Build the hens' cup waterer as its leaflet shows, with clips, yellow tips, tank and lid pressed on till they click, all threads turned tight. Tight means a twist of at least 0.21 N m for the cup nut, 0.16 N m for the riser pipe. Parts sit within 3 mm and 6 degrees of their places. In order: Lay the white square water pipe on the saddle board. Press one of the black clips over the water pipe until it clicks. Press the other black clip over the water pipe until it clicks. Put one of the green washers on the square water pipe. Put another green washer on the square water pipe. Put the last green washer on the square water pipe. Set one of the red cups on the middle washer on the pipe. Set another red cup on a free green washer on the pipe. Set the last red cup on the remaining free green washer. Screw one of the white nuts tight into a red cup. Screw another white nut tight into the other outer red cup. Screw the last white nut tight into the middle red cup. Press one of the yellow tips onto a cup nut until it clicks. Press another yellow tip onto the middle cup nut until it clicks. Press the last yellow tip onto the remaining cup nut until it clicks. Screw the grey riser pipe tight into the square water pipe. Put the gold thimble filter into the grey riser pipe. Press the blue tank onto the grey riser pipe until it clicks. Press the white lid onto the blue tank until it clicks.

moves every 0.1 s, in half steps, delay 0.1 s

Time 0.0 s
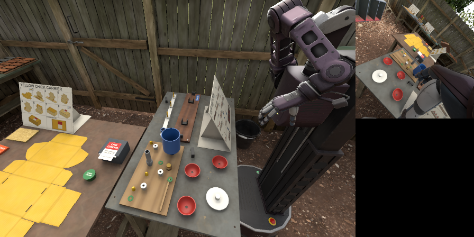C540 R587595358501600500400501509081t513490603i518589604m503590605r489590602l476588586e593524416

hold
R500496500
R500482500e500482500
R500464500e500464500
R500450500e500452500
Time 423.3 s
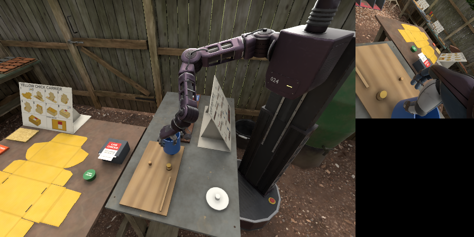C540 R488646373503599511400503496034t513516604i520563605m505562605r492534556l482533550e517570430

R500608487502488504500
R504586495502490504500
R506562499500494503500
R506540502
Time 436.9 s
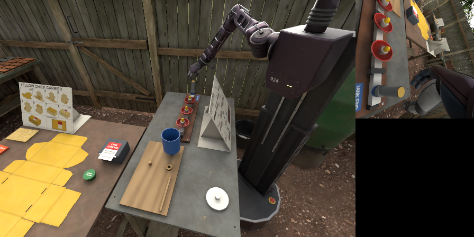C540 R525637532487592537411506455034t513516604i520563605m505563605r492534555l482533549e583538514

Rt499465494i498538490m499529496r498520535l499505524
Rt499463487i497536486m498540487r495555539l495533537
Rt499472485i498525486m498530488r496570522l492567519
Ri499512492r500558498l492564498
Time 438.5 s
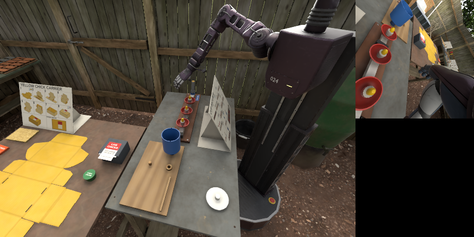C540 R505637498481595525430505429081t512474594i518603595m504604596r490605592l476601575e567538510

R446502377490490493500t500501500i500501500m500499500
R447500376490498493500t500499499i500501500m499500500
R448500374490506493500t500498499m500501500
R452498372489510494500
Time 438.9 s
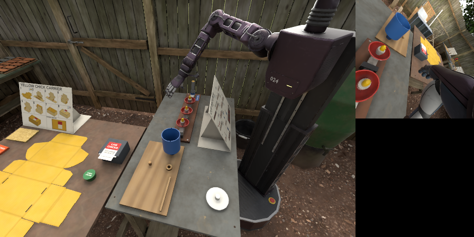C540 R494637473485597517434504425081t512476595i518604595m503604596r490605592l476601575e555543505

R458496371489512494500
R464494369490510493500
R471494367492508494500
R481494367491502495500
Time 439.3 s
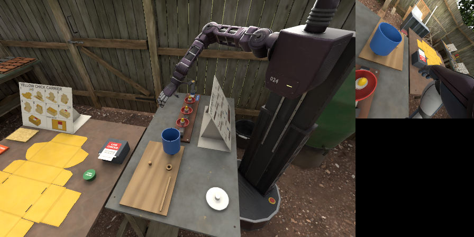C540 R486637447492599512429502430081t512475595i518604595m504605596r490605592l476601575e546556500

R491492367491494495500
R504488370492488494500
R517488369492484494500e457538441
R527492370492480494500
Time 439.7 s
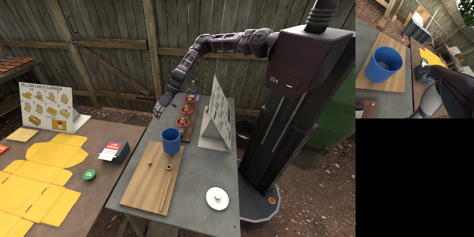C540 R485635420496600506432501427081t512475595i518604595m504605596r490605592l476601575e536568490

R531498378494478495500
R530514399495482496500
R523528424495486496500
R513536457497490498500
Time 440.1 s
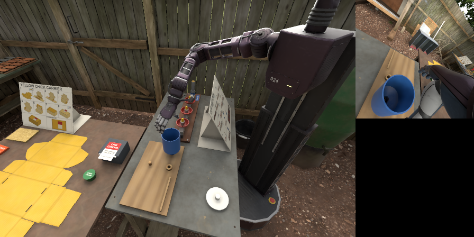C540 R490636396499600501443501418081t512475595i518604595m504605596r490605592l476601575e529575477

R506532482
R502518497
hold
R503500500
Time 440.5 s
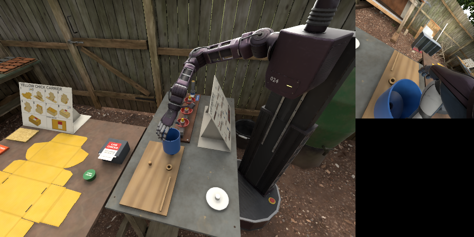C540 R491642393500600500445500416081t512475595i518604595m504605596r490605592l476601575e528580472

hold
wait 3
R503498502
R505498504
hold
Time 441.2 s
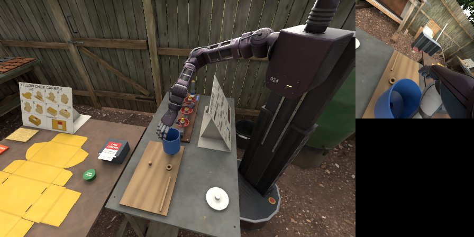C540 R491642393500600500445500416081t512475595i518604595m504605596r490605592l476601575e528580472

hold
hold
R502520497
R502540497
R504540498
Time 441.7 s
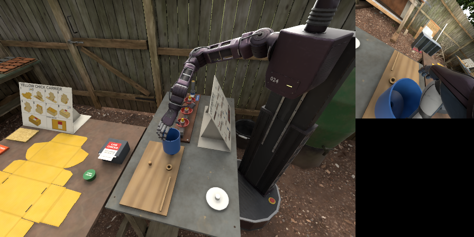C540 R492643393500600500445500416081t512475595i518604595m504605596r490605592l476601575e528580472

R504524498
R503510500
hold
R501500498
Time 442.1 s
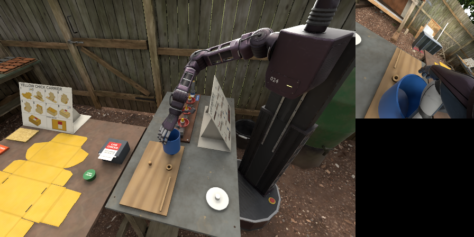C540 R492649393500600500445500416081t512475595i518604595m504605596r490605592l476601575e529583471

hold
hold
Rt500506505i500487509m500488508r500489508l501491508
Rt500512507
Ri500483508m500487507r500488507l501490508
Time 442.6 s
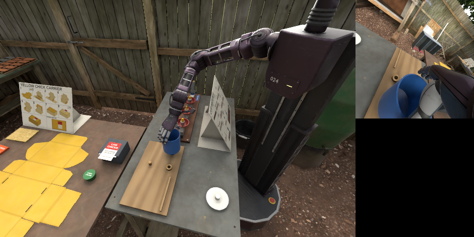C540 R492649393500600500445500416081t512478597i518599599m504599600r490600597l476596579e529583471

Ri500482504m500487503r500487504l500490507
Rt500499500i500497501m500488502r500488502l500491506
Rt500493495m500493501r500493501l500492505
Rt500506502i500500501m500498501r500499500l500496502
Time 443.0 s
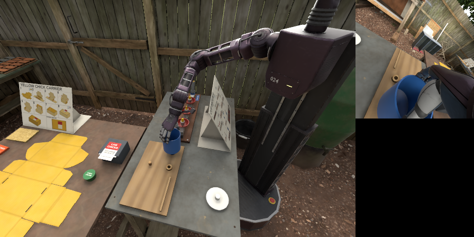C540 R492649393500600500445500416081t513481599i518587605m504586605r490585602l476585588e529583471

Rt500518505i500492502m500498500r500499500
Rt501527507i499488503m500497500r500496501
Rt501523506m500495500r500496501
Rt500521507r500495501
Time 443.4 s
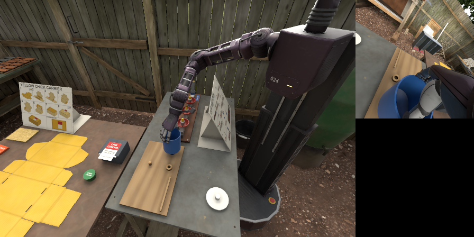C540 R492649393500600501445501416081t513483598i518586605m503587605r490585602l476582589e529583471

Rt499514506i500492502r500496501
Rt499509505i500496502m500497501r500497501
R501488498t500507504i500498501m500498501
R503464500r501499500
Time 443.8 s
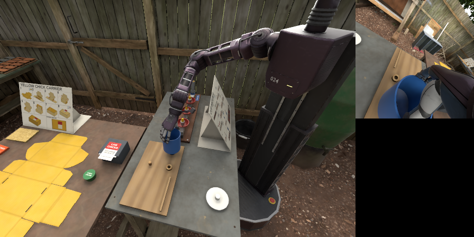C540 R492649393500600501445501416081t512482599i518588605m503587605r489585602l476582589e529583471

R502430501500506500500
R504402505501518498500t500502501m500497500e493456520
R507384520504530498500t500501500i500499500r500499500
R509384540504536498500t500490496m500497500r499496500l500499501
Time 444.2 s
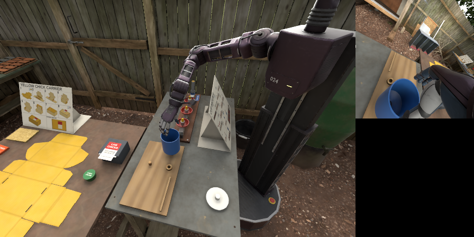C540 R492634394501600501439501421081t512489602i518584606m503584606r490584602l476582589e528577474

R507424533502526497500t500498500i500498499m500496499
R503470515501512498500i500497499m500496499r500496500l500498501
Ri500497500m500496500r500497500l500498501
Rt500506503i500496500
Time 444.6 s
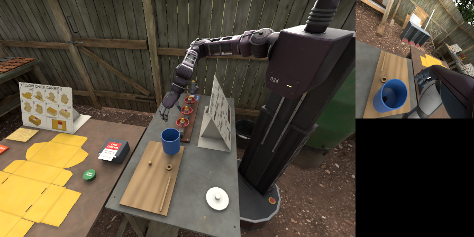C540 R493621400502600502427503431081t512486602i518581605m503579605r490580602l476580590e529570479

Rt500512503i500497500
hold
Rt500508501
Rt500505500
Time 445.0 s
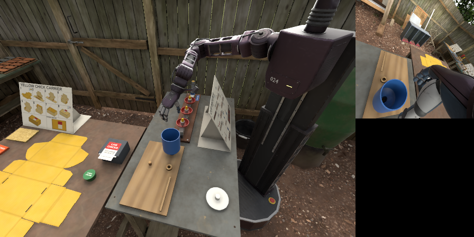C540 R493621400502600502427503431067t512498605i518577605m503577605r490578602l476579590e529571479

Rt501508501i500496501m500498500
R501492498t501508501i500495500r500501500l500501500
R503474500t500496500i500506498m500507498r500509498l500507497
R505466496500496500500t498479495i500522493m500521494r500520494l500514492
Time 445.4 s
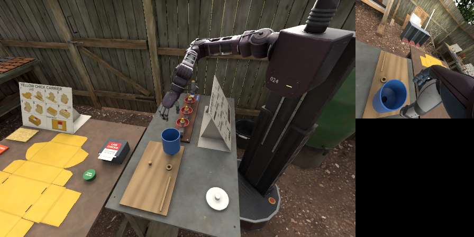C540 R493620400502600502427503431057t513505605i518573606m503576605r490579602l476579590e529570479

R513490487499482502500t499471490i500529490m500525492r500524491l499520486
R514530478499468502500t500477490m500520492
R505574474499460502500t500488493l500508493
R491594475497462500500i500503498m500504498l500503497
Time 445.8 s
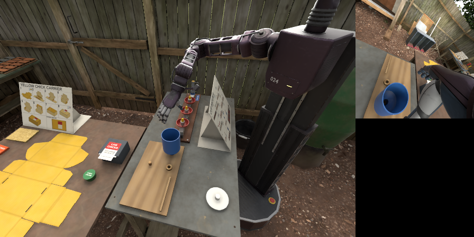C540 R495621397501600502439502421081t512477597i518602596m503602597r489603594l476599577e528570479

R488592483497472500500t501499498
R492574491496482502500
R497552498498490503500t501500500
R501532498
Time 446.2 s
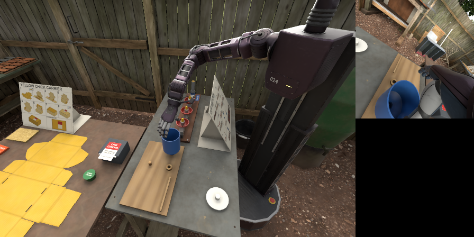C540 R492639394500600500454500411081t513475594i518604595m503604596r489604593l476600575e528577474

R503516500
R503504500500500500500
hold
hold
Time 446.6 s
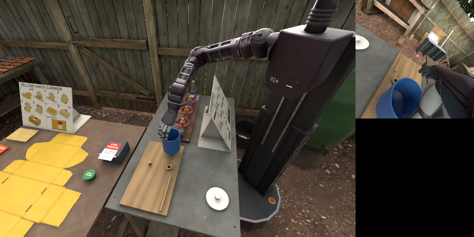C540 R492642394500600500455500410081t513475595i518604595m503604596r489604593l476601575e528579473

R501510498
R501522498
R501532498
R501530498
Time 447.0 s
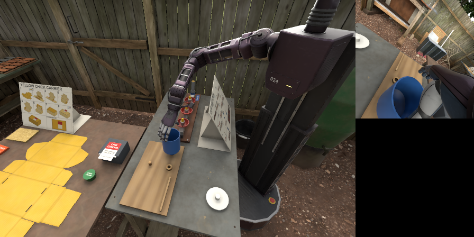C540 R492645394500600500455500411081t513475595i518604595m503604596r489604593l476601575e528580473

R503524500
R503514500
hold
R501500498
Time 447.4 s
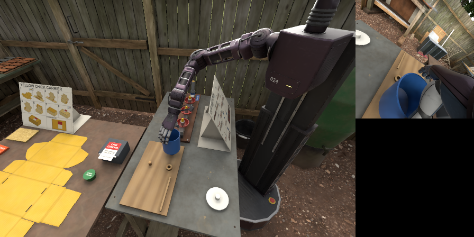C540 R492649394500600500455500411081t513475595i518604595m503604596r489604593l476601575e529582472

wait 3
Rt500507505i500488508m500488508r500489508l501489509
Rt500512507
Ri500486508m500488507r500487507l501489508
Ri500485504m500487503r500486503l500491506
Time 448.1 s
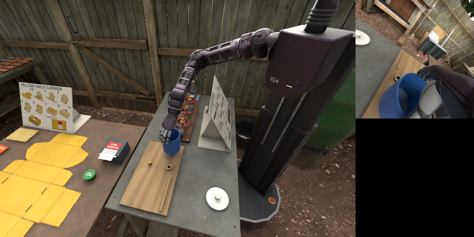C540 R492649394500600500455500411081t513480599i518596601m503596602r489597599l476592582e529583471

Rt500503502i500492503m500488502r500487501l500492505
Rt500498499i500499501m500501500r500497500l500498502
Rt499507501i500500501m500502500
Rt500517504i500493502m501500500r500503500
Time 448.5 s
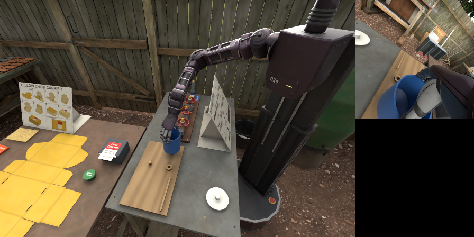C540 R492649394500600500455500411081t513482600i518588605m503588605r489585602l476583588e529583471

Rt500516504i499492502m500496500
Rt500510504i499489502m500490501r500497501l500499501
Ri499493501m500491501r500497501l500495502
R502504497500500500500t500511505i500495501
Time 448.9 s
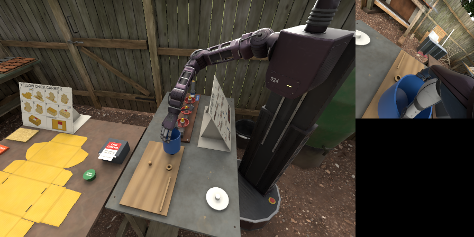C540 R492649394500600500455500411081t513484598i518587605m503589605r489587602l477584588e529582471

hold
hold
Rm501495500r500499500
Rt499512505
hold
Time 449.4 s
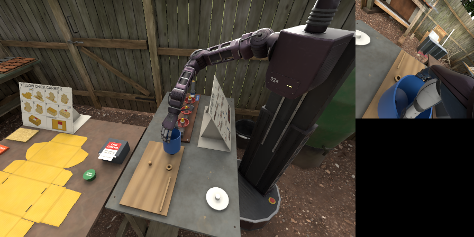C540 R492649394500600501455501411081t513483599i518585605m503587605r489585602l477579590e528582471

hold
Rt500513503m500494501r500498500
R501502498
Rt498511502i499493501m500491501
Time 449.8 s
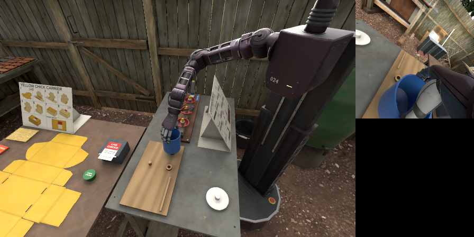C540 R492649394500600501455501411081t514487602i518587604m503589604r489586602l477579590e528582471

Rt497512502m501490501r501496501
Rt497514503i500492502r501495501
hold
Rt498516503i500491502m501489501
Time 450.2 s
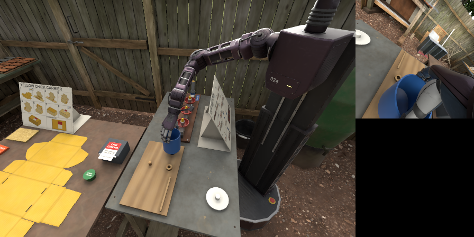C540 R492649394500600501455501411081t513487602i518587604m503589604r490586602l477579590e528582471

R501500498t498518503i499491502
R501498498t498519503i499490502m500489501
R501494498t498520503m500488501r500495501
R501488498t498521503i499489502
R501482498t498522503i499488502m501487501r500494501
R504478498
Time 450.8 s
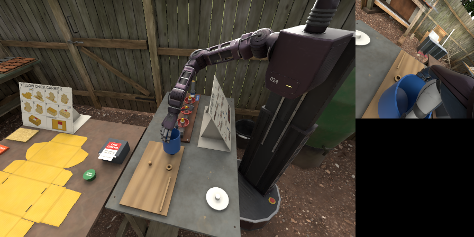C540 R492648394500600501455501411081t513487602i518587604m503589604r489586602l477579590e528582472

R504476498t498524503i499487502m501486501
R503474500t498525503i499486502r501493501
R503476500t498527503m501485501
hold
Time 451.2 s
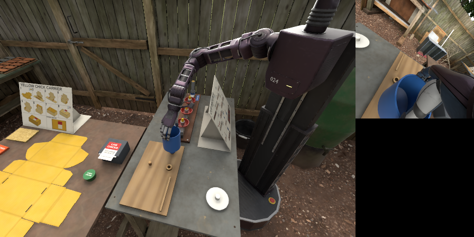C540 R492644394500600500455500411081t513488602i518587604m503589604r489586602l477579590e528580473

hold
hold
R501476498501506498500
R502448501503514500500t496526503i500485503m501484501
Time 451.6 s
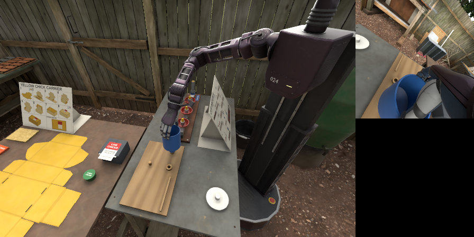C540 R492642394500600500455500411081t514488602i518587604m503589604r489586602l477579590e528579473

R504416511503522500500e499460522
R507396523503530500500
R509390545504538498500
R510394566505546496500
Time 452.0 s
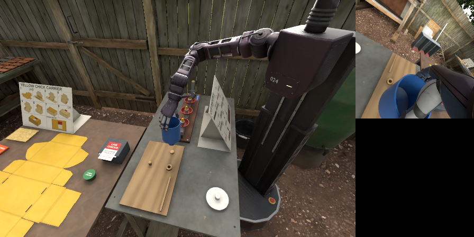C540 R492627396501600502443502418081t513487602i518587604m503589604r489587602l477579590e528573477

R512412590504550495500
R515432608504552495500
R517452619504552495500
R517464622504552495500
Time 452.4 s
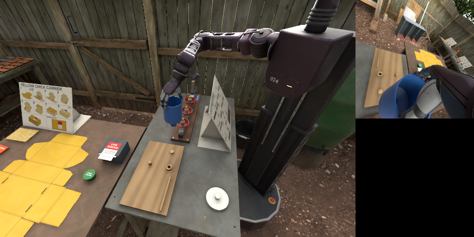C540 R494609414504600504419506442081t513487602i518587604m503589604r489587602l477579590e535562489

R518470625503554492500
R519474623503554492500
R520478621502554491500
R522480623502554491500i499486502r501492502e581456542
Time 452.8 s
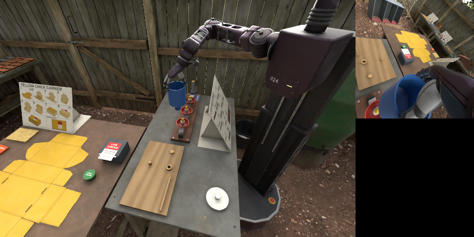C540 R498603439509600502403510476081t513487602i518587604m503589604r489587602l477579590e549550503

R523484621502554491500e578458533
R523486621500554493500e576464526
R524490622502554491500e574462519
R524490622499554492500e566470513
